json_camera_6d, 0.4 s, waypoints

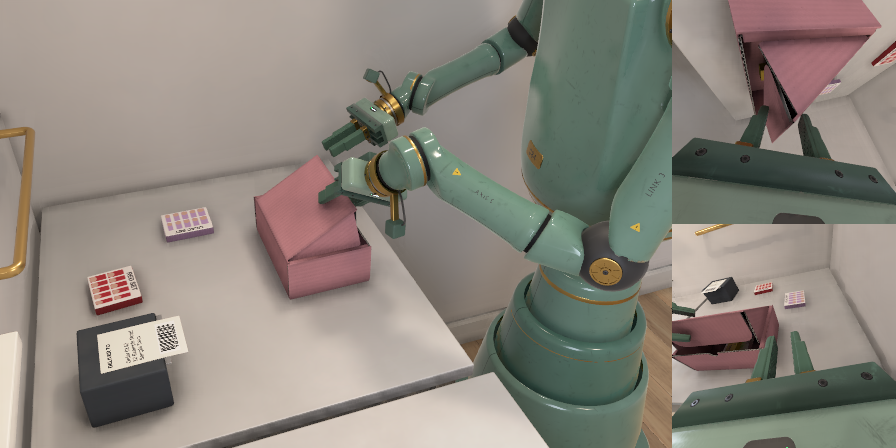R -7 -153 1249, -83 54 -17, -47 -51 72, 20. L 3 -41 1075, -55 25 80, -84 -18 -52, 43. Base. Camera 712, 0 -82 -57
{"right": {"position": [-0.007, -0.153, 1.249], "rotation": [-0.301, -0.674, -0.675, -0.475, -0.508, 0.719], "gripper": 0.020}, "left": {"position": [0.003, -0.041, 1.075], "rotation": [-0.016, 0.951, -0.308, -0.836, -0.182, -0.517], "gripper": 0.043}, "base": [0.000, 0.000, 0.000]}

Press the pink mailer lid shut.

{"right": {"position": [-0.008, -0.153, 1.249], "rotation": [-0.300, -0.673, -0.676, -0.474, -0.510, 0.718], "gripper": 0.020}, "left": {"position": [0.010, -0.030, 1.084], "rotation": [-0.033, 0.947, -0.321, -0.823, -0.208, -0.529], "gripper": 0.041}, "base": [0.000, 0.000, 0.001]}
